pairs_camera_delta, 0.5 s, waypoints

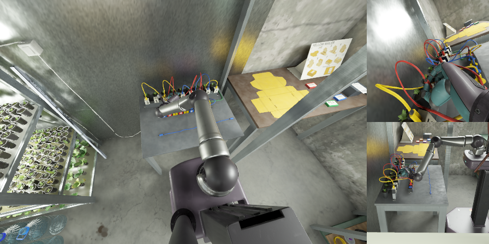R -81 -237 1031, -13 -61 79, 96 -27 -5, 0, tips 21 37 106, 18 58 109, 7 45 63, -10 43 55, -22 42 51. Base. Head -12 58. Camera 856, 0 -53 -85

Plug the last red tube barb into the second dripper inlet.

position x=-3 y=+16 z=+16 rotation rx=-0.5 ry=-0.1 rz=-0.2 thumb thumb_x=+1 thumb_y=+27 thumb_z=-21 index index_x=+7 index_y=-27 index_z=-23 middle middle_x=+0 middle_y=+0 middle_z=+0 ring ring_x=+0 ring_y=+0 ring_z=+0 little little_x=+0 little_y=+0 little_z=+0 | base forward=+0 left=+0 turn_left=+0.0
